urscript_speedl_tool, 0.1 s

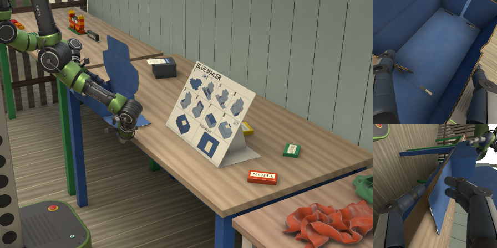R -280 986 2097, -37 37 86, -14 -93 34, 33, tips 0 -25 145, 12 25 146, -12 25 146. L -422 932 2400, 65 69 -34, -46 -1 -89, 126, tips 0 75 146, 12 -76 147, -12 -80 144. Base. Camera 995, 0 42 91, 100 0 0

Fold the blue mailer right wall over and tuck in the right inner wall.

speedl(in_tool([-0.015, 0.111, -0.031, -0.24, 0.08, -0.02]), a=5) # right
rq_move(223) # right
set_thumb([0.000, -0.015, 0.004]) # right
set_index([0.000, 0.009, 0.004]) # right
set_middle([0.000, 0.000, 0.000]) # right
speedl(in_tool([0.000, 0.000, 0.000, 0.00, 0.00, 0.00]), a=5) # left
rq_move(11) # left
set_thumb([0.000, 0.000, 0.000]) # left
set_index([0.000, 0.000, 0.000]) # left
set_middle([0.000, 0.000, 0.000]) # left
set_base([0.000, 0.000, 0.00])
